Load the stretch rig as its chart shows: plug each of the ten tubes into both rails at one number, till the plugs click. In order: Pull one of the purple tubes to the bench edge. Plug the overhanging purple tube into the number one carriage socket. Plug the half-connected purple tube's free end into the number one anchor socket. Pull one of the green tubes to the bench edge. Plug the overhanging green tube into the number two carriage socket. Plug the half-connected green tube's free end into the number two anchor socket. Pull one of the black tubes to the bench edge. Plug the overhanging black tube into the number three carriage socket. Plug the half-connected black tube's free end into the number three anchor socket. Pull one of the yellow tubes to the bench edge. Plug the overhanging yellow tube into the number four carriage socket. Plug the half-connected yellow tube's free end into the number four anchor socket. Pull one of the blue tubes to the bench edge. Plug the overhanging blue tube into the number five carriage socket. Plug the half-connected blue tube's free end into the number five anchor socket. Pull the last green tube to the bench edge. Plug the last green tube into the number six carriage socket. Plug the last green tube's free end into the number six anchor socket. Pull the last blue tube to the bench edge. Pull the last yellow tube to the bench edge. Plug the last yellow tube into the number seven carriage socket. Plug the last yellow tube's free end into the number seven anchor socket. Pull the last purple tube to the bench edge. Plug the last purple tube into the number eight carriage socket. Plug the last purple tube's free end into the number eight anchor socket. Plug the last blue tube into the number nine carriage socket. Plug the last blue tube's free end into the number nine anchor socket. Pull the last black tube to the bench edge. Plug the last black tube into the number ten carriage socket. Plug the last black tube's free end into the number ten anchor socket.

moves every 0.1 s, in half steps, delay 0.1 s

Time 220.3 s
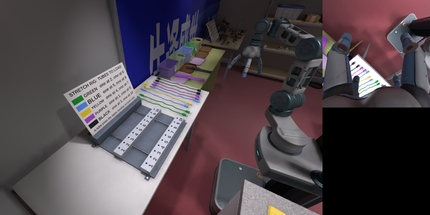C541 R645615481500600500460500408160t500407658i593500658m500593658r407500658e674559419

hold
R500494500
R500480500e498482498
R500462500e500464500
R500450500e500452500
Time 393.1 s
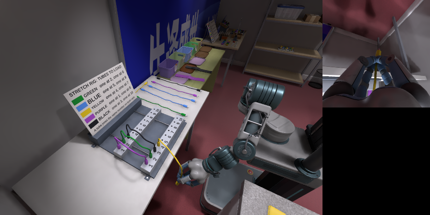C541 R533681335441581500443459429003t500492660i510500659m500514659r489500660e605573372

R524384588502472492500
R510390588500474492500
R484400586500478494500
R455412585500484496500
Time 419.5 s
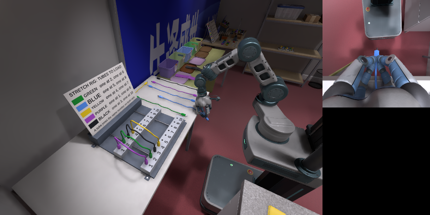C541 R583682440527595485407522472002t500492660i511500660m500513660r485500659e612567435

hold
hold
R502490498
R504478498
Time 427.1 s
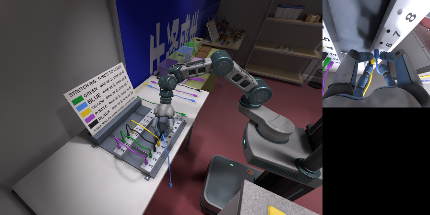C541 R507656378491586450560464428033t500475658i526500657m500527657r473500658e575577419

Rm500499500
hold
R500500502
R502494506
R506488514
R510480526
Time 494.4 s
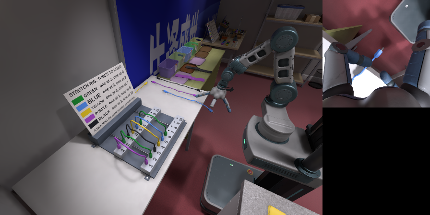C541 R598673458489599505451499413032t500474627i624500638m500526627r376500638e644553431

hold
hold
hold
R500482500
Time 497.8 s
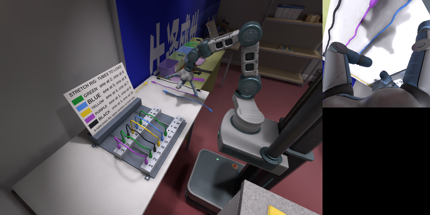C541 R538651480479597513447500415032t500474627i624500638m500526627r376500638e611551443

B539499494
B526500497
B512500499
hold
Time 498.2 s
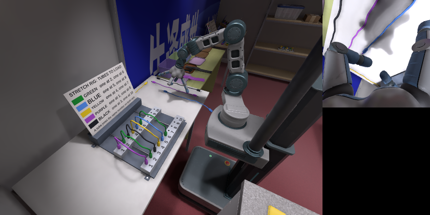C541 R526651489479597513446500416032t500474627i624500638m500526627r376500638e596551452

hold
hold
hold
Rt500502503i497500503m500500503r503500503 B500500500
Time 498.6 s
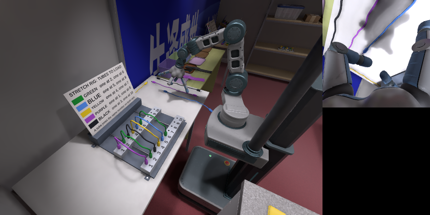C541 R527651488479597513445500416032t500474627i624500638m500526627r376500638e596551452

Rt500514513i483500514m500499516r521500516
Rt500529518i442500529m500498531r558500529
Rt500542513i420500527m500499534r579500527
Rt500542500i426500516m500500524r573500515
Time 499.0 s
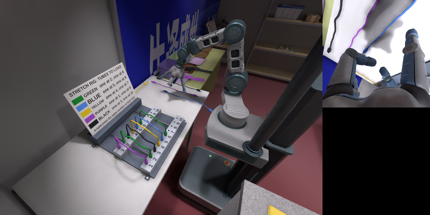C541 R527651489479597513445500416005t500502647i577500665m500526657r423500665e596551452

hold
Rt500514493
Rt500507495i487500498m500497500r513500498
Rt500501499i488500494m500489494r511500494
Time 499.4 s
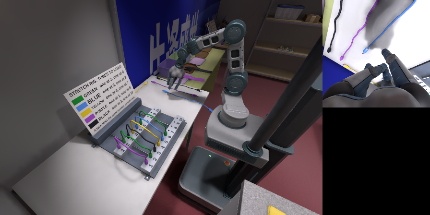C541 R527651489479597513445500416000t500522648i531500668m500533669r469500669e596551452

Rt500492504i488500480m500485480r512500481
Rt500481510i489500465m500487463r508500465
Rt500482508i496500462m500493460r501500462
Ri503500474m500494472r497500473
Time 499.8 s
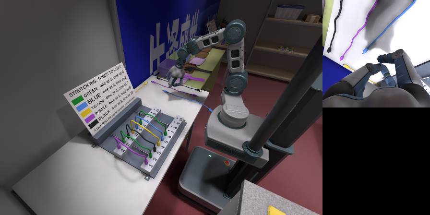C541 R527651489479597513445500416000t500512653i516500645m500527650r483500645e596551452

Rm500499484
Rt500495502i503500495m500500493r498500495
hold
R494500504502498500500
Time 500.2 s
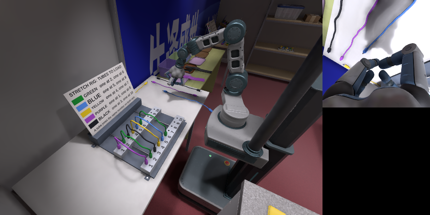C541 R527651489479597513445500416003t500500657i520500625m500522625r479500625e596551452

R482504510504494502500
R460508523508490504500
R433512537512484506500t500501500m500499500
R411514548516476506500
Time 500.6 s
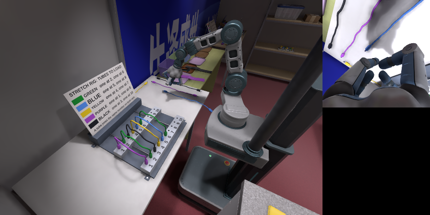C541 R521652492477596516450502413003t500499658i520500625m500521624r479500625e593552454

R403518554520474508500
R401518556522474508500
R401516558524474508500
R399516558524474508500
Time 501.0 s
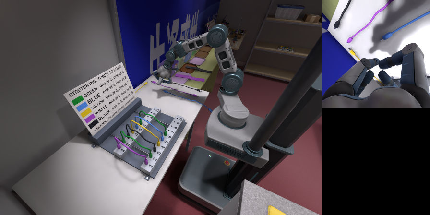C541 R501655503469592523467512407001t500500658i520500625m500521624r479500625e578558459

R399518558526474508500
R397518558526476506500e430554521
R397518556526476506500
R403518554526478506500
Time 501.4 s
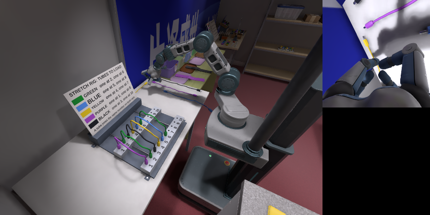C541 R479659516461586532483528405001t500500658i520500625m500520624r479500625e563567464

R413520550524480506500
R431526539520484504500
R452532527514488504500
R472538514508494502500
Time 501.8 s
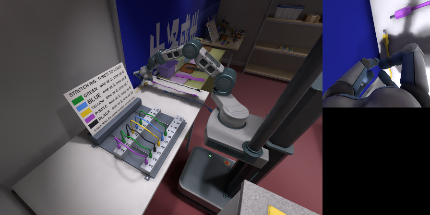C541 R463664525455580539495541409001t500500658i520500625m500520624r479500625e550578468

R488544506
R498546502502500502500
R500546500
R502538500
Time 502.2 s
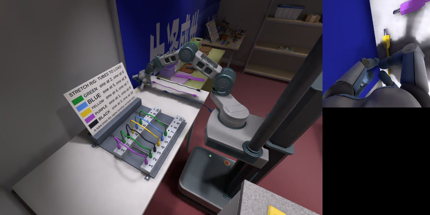C541 R461674527453579540496543410001t500500658i520500625m500520624r479500625e545586470

R500520500
hold
R500502498
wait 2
R506502496
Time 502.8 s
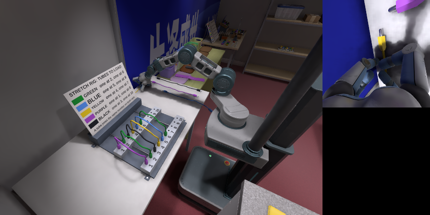C541 R460676527453579540496543410002t500500658i520500625m500520624r479500625e544587470

R516502490
R530502481
R544502473
R551502467500502498500t500501499e536472483
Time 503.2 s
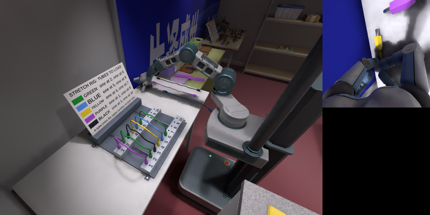C541 R463676524453579540496544410002t500500658i520500625m500520624r479500625e546585469

R555502465e536476483
R553502463
R551500461
R549500457
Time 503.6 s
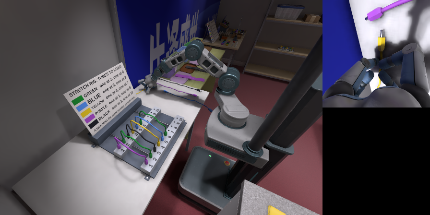C541 R474676517454579541496544410002t500500657i520500625m500520624r479500625e553579466

R545498457
R539490461
R533478467
R524456476
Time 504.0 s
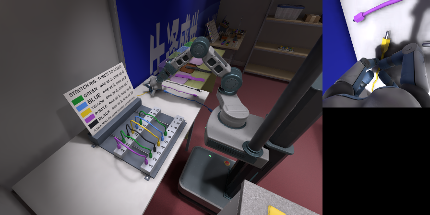C541 R484676509454579541496544410001t500500657i520500625m500520624r479500625e559573461

R516438484
R508426492
R502422498
R498436500
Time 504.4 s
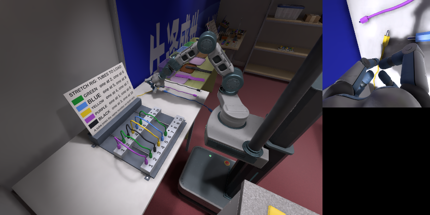C541 R488662505454579541496544410001t500500657i520500625m500520624r479500625e569563457

R498458500
R498480500
R498492502
hold
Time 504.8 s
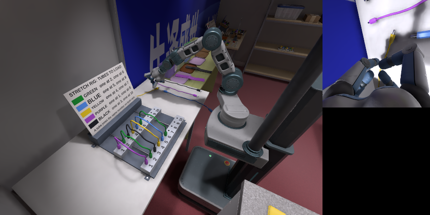C541 R488654505454579540496544410001t500500657i520500625m500520624r479500625e571561456

hold
hold
Rt500496502i503500504m500502504r498500504
Rt500475508i521500522m500514519r479500522
Rt500446510i557500532m500540533r442500532
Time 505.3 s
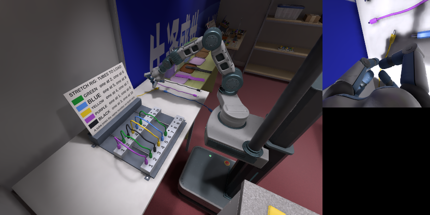C541 R487654505454579540496544410012t500493660i525500632m500524630r475500632e571561456

Rt500428503i589500514m500556530r412500514
Rt500439495i582500493m500558515r426500499
Rr449500483
Rt500479492i523500486m500520497r476500486
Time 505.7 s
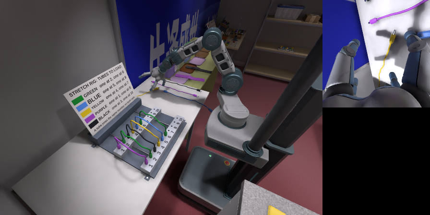C541 R487654505454579540496544410141t500421663i610500648m500581660r394500650e571561456

Ri508500494
Ri504500497r494500495
R502500502500498498500t500509500m500490500
R502504504498494492500t500512500m500488500r499500499
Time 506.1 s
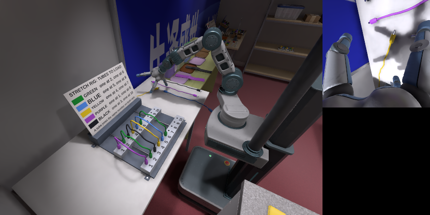C541 R487654505454579540496544410160t500407657i624500638m500592657r376500638e571561456

R506508510496488482500t500512500m500488500
R508514514492480472500t500510499m500489499
R510518520487474464500t500511500m500489500
R512520522485472462500t500512500m500489500
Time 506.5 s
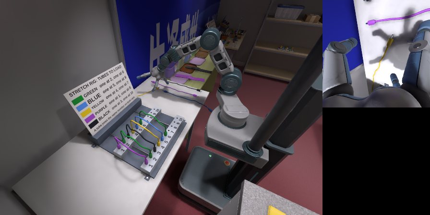C541 R490657507465589530516537409130t500426657i624500638m500575657r376500638e568563461

R512520524483470462500t500512500m500488500
R512520524481468462500t500512500m500488500
R512522524479468464500t500512500m500489500
R510522522479470466500t500512500m500488500
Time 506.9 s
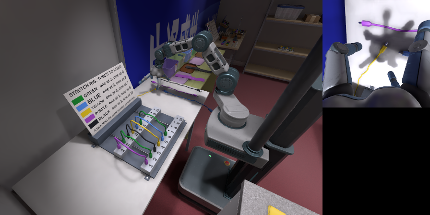C541 R492661511483597515541520411105t500439658i624500638m500563658r376500638e561567467

R510520518482474472500t500512500m500488500
R506514512486480480500t500512494m500488500
R504508508492488488500t500512484m500488492
R502502504496496496500t500512476m500488482
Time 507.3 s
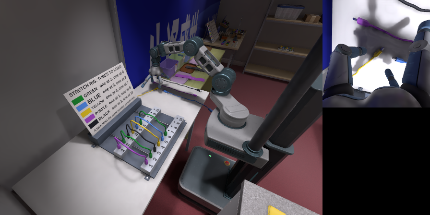C541 R495665514500600500559500419071t500457651i624500638m500547656r376500638e551578474

Rt500512477m500487473
Rt500511485m500488477
Rt500510494m500489486
Rt500506498m500490494
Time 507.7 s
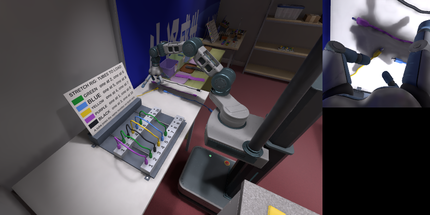C541 R495665515500600500559500419043t500471628i624500638m500533631r376500638e551578475

Rm500494498
Rt500505498i499500501m500497496r502500501
Rt500502500i499500500m500497499r499500500
Rt500502498i499500501m500496497r501500501
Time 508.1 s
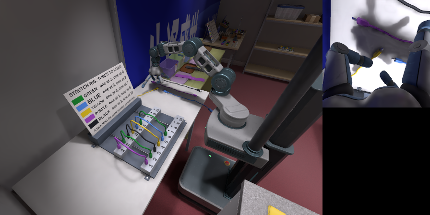C541 R495665515500600500559500419029t500477627i624500638m500525626r377500639e551578475

Rt500499501i501500499m500498501r499500499
Rt500502499i499500501m500498499r501500501
Rt500499502i500500499m500500502r499500499
R500504500t500499501
R502512500t500499501i501500499
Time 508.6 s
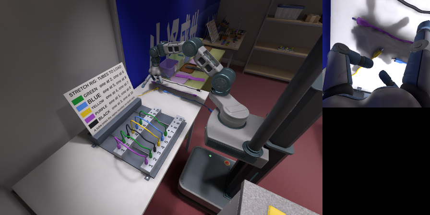C541 R495665515500600500559500419025t500478627i623500639m500522626r377500639e551578475

R502524502
R504540504500498500500i500500501e496522510
R504552504e498528510
R504556504500498500500
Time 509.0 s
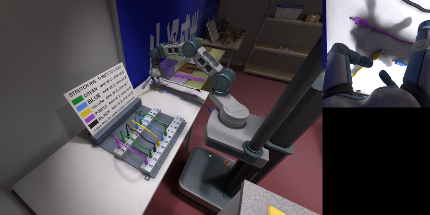C541 R495671515500600500559500419027t500477628i624500638m500523628r376500638e550582476

R504552502
R502542502
R502530502i500500499
R500526500
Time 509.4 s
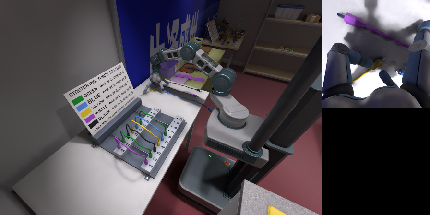C541 R496680516500600500560499420027t500477628i624500639m500523628r375500637e549585477

R500526498r503500503
hold
Rr507500507
Rr508500508
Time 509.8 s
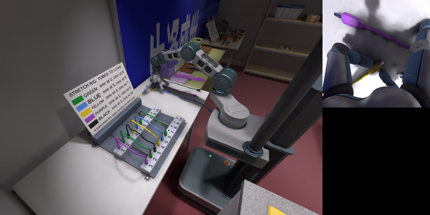C541 R496682516499600500560501420027t500477628i626500636m500523628r370500632e549586478

Ri497500503r510500510
Rt500505500m500495500r508500508
R502518500500498496500i497500502r506500506
Rt500505500m500495500r505500505
Rt500505500i497500503m500495500
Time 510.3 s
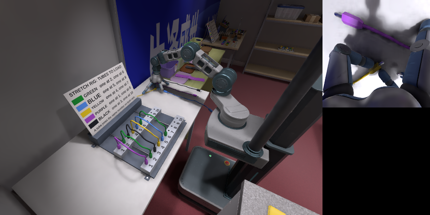C541 R496682516498600500560501420020t500481628i627500635m500520628r371500633e549586478

Rt500505500i497500503m500495500
R502518498t500505500m500495500
Rt500505500m500495500
Rt500501499m500498499
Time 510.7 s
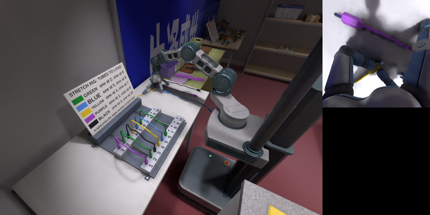C541 R496682516498600500560501420008t500487628i627500635m500514628r370500633e549586478

Rt500503497i496500504m500496496r507500507
Ri494500506m500495496
Rt500504497m500494496
Rm500494495
Rt500505496i493500507m500493494
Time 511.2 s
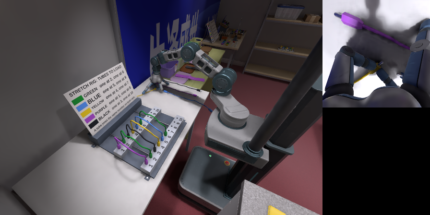C541 R496682516499600500560501420008t500487628i626500636m500514628r370500632e549586478

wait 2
R502508498
R502496498500500498500
R506478492500504498500i493500507m500492494r507500507
R512462482500512498500i493500507
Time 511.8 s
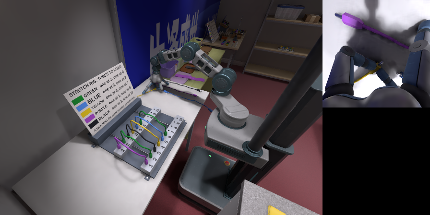C541 R496681516499600500559500420007t500487628i623500639m500514628r372500634e549586478

R521462460500528498500i492500506r506500506
R533474439500544500500i492500506r507500506
R543484425500554500500i493500505r507500506
R547488421500558500500i493500505r507500505
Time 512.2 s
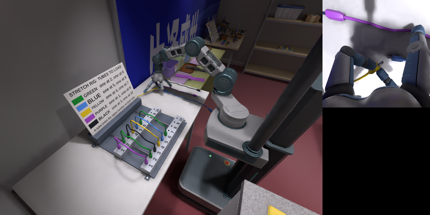C541 R503674504500600501534501406007t500487628i613500647m500513628r381500643e556573471

R547490419498558498500i493500505r507500505
R547490419498560498500i493500504r507500505
R545490419498560500500i496500502r507500505
R545490419498560500500r507500505e541466463
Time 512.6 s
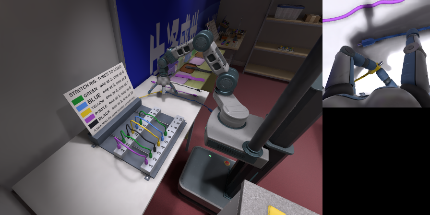C541 R511673489500600501496501400007t500487628i605500652m500513628r388500648e562566464

R545490421498556498500i496500502r507500504e541468463
R543490429498552498500i495500502r506500504e535472467
R531494445498540498500e526480476
R519496466498526500500i496500502r504500502
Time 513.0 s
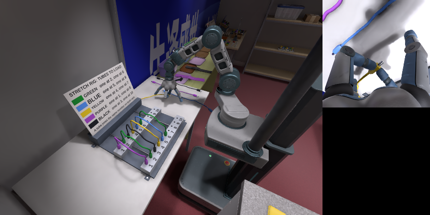C541 R520671474500600500458500409007t500487628i601500654m500513628r396500653e570558456

R508498484498512498500i497500501r501500500
R502498494500504498500
Rr502500500
Rr503500501
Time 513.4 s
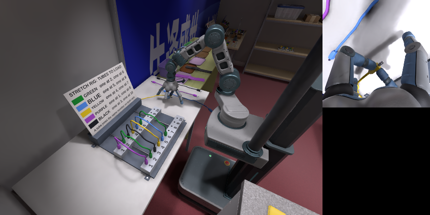C541 R522670470500600500450501413007t500487628i597500655m500513628r398500654e573557454

Rr505500502
B497500500
B487500499
B473500499
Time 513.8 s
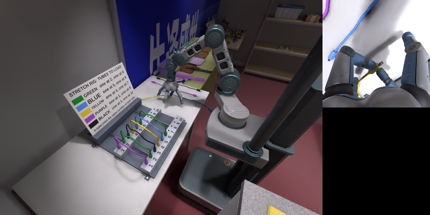C541 R523670470501600500451501413007t500487628i597500655m500513628r402500655e574557453

B459500498
R502498498500500502500 B449500497
B443500497
B441500497
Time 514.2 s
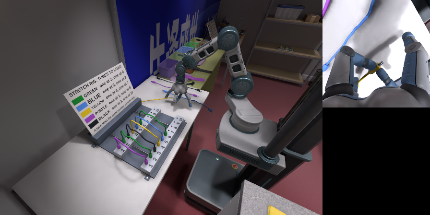C541 R542670460500600500450500413007t500487628i597500655m500513628r403500655e593557443

B442500497
B447500497
B455500497
B467500498
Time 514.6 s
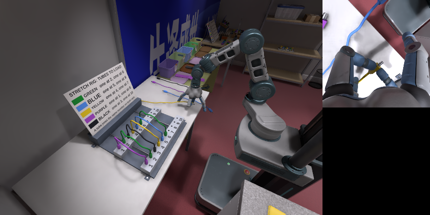C541 R563670449500600500449500414007t500487628i597500655m500513628r403500655e614557432

R498502502 B481500499
hold
hold
hold
